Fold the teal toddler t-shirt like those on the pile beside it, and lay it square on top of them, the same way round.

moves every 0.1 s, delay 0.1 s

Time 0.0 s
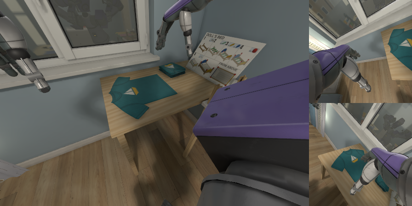C543 R516520339500600500423500563096t515488623i521606624m504606625r487607622e598487288 L440521295500600500577500437096t515512623i521394624m504394625r487393622e416489219 E449542

hold
B501498497
B504494490
B507487481
B510480471
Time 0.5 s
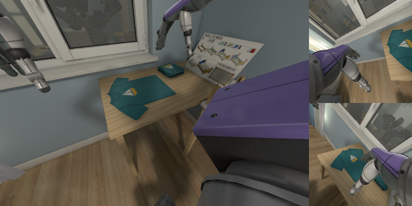C543 R516519339500600500423500563096t515488623i521606624m504606625r487607622e599487288 L440521295500600500577500437096t515512623i521394624m504394625r487393622e416489219 E449542

B513474463
B516470455
B518466450
B519464446
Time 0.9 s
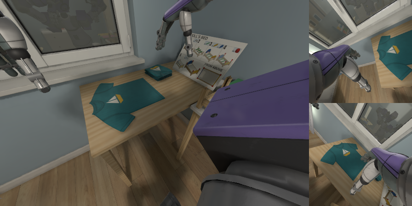C543 R516520339500600500423500563096t515488623i521606624m504606625r487607622e599487288 L440521295500600500577500437096t515512623i521394624m504394625r487393622e416489219 E449542

B519462444
B519462444
B518463446
B517467451
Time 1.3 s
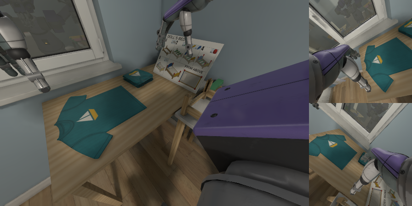C543 R516520339500600500423500563096t515488623i521606624m504606625r487607622e598487288 L440521295500600500577500437096t515512623i521394624m504394625r487393622e416489219 E449542

B514472458
B512477465
B509482473
B506489483
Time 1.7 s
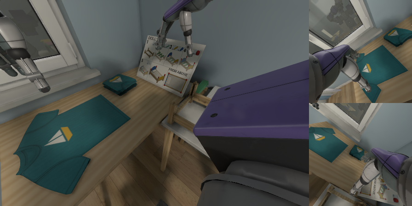C543 R516520339500600500422500563096t515488623i521606624m504606625r487607622e598487288 L440521295500600500577500437096t515512623i521394624m504394625r487393622e416489219 E449542

hold
hold
hold
hold
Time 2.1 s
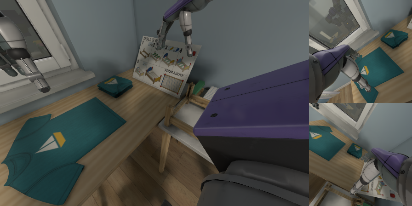C543 R516520339500600500423500563096t515488623i521606624m504606625r487607622e598487288 L440521295500600500577500437096t515512623i521394624m504394625r487393622e416489219 E449542

hold
hold
hold
E502500
E518500
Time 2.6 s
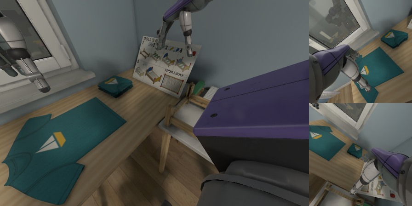C543 R516520339500600500423500563096t515488623i521606624m504606625r487607622e598487288 L440521295500600500577500437096t515512623i521394624m504394625r487393622e416489219 E449542

E548500
E582500
E609500
E619500
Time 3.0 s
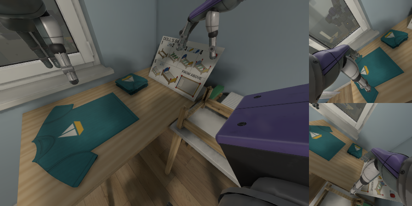C543 R545520331500600500442500581096t515488623i521606624m504606625r487607622e611487260 L460521309500600500558500419096t515512623i521394624m504394625r487393622e417489241 E464542

E610500
E583500
hold
hold
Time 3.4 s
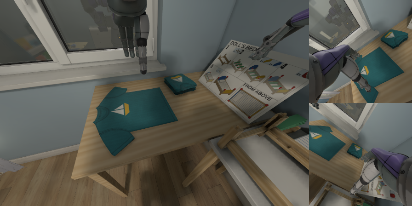C543 R581520306500600500478500597096t515488623i521606624m504606625r487607622e615487215 L495521318500600500522500402096t515512623i521394624m504394625r487393622e429489272 E487542

hold
hold
hold
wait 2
L493505501t500495501i500505501m500505500r500505500
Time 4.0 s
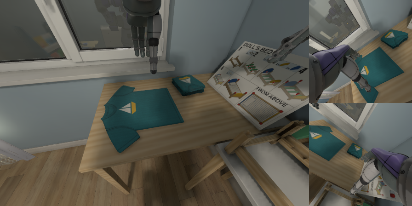C543 R583520304500600500480500598096t515488623i521606624m504606625r487607622e615487212 L497521318500600500520500402096t515512623i521394624m504394625r487393622e430489274 E488542

L485510501t500490501i500510501m500511500r500511500
L479515502t500489501i500512501m500512500r500512500
L477517502t500487500i500512500m500512500r500512500
L475519503t500488500i500511500m500512500r500512500
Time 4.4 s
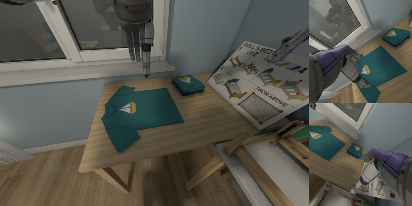C543 R583520304500600500480500598096t515488623i521606624m504606625r487607622e615487212 L491525319500600500520500402081t515501624i521406626m504405625r488405622e423493273 E488542

L474520503t500488500i500511500m500512500r500512500
L473523503t500496500i500501500m500501500r500506500
L471526503t500484499i500507500m500503500r500505500e474516490
L471528503t500497500i500504500m500504500r500503500e475516489
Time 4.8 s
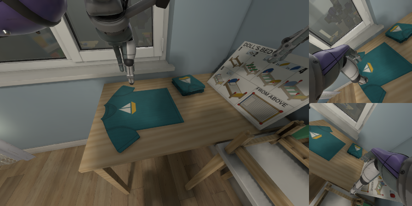C543 R583520304500600500480500598096t515488623i521606624m504606625r487607622e615487212 L480534320500600500520500402059t515490624i521416626m504415625r488417622e413500270 E488542

L472528502t500498500m500505500r500503500
L474529502t500498500i500503500m500502500
L474531503t500501500i500501500m500502500
L475532503
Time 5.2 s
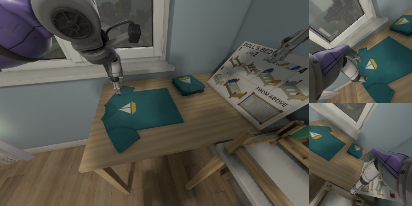C543 R583520304500600500480500598096t515488623i521606624m504606625r487607622e615487212 L468546321500600500520500402048t515483624i521421626m504419625r488420622e403508265 E488542

L476533502i500499500
L478532501e483517487
L479532502t500501500e485516487
L482531502e488514489
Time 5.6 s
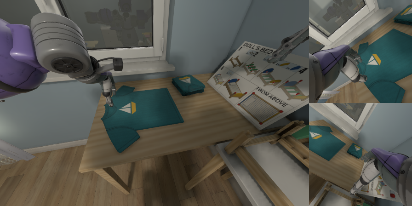C543 R583520304500600500480500598096t515488623i521606624m504606625r487607622e615487212 L458560322500600500520500402049t515485624i521421626m504421625r488420622e396516260 E488542

L484530501
L486529501
L487527501
L489524501
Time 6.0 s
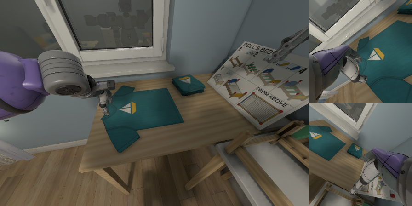C543 R583520304500600500480500598096t515488623i521606624m504606625r487607622e615487212 L452572322500600500520500402050t515485624i521421626m504421625r488420622e392522257 E488542

L491520501
L496512501
L498504500
hold
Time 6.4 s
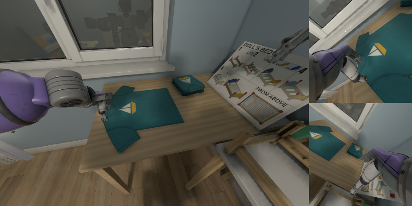C543 R583520304500600500480500598096t515488623i521606624m504606625r487607622e615487212 L449579323500600500520500402050t515485624i521421626m504421625r488420622e391525255 E488542

hold
hold
R501502501
R503506502500502502500e504506502
R505512504499503505500e508514505
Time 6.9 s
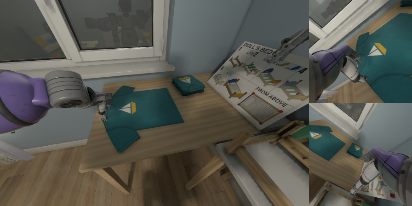C543 R584521304499600500481500598096t515488623i521606624m504606625r487607622e616488212 L449579323500600500520500402050t515485624i521421626m504421625r488420622e391525255 E488542

R507519507498505507500e512520508
R507526511498506508500e515526512
R504532514497506509500e517532516
R499538517496506510500e516536522
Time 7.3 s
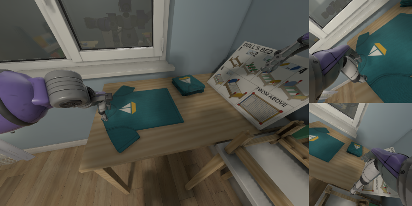C543 R586531308487599497488501599096t515488623i521606624m504606625r487607622e622498217 L449579323500600500520500402050t515485624i521421626m504421625r488420622e391525255 E488542

R493544521495505510500e515540529
R483547524495504509500e512540535
R472549526494503508500e508539542
R463548526494502506500e502537549
